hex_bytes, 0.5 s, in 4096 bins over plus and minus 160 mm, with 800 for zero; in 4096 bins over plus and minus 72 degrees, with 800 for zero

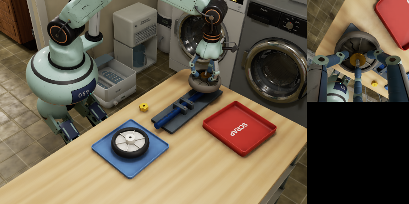R 217 746 1050, 1 100 0, -54 0 -84, 47, tips 0 -32 146, 27 16 146, -28 16 147. Camera 861, 2 65 76, 100 -3 0

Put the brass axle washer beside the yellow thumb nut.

8008008007F97F480FBB78008387FE7C67D98018387DC802
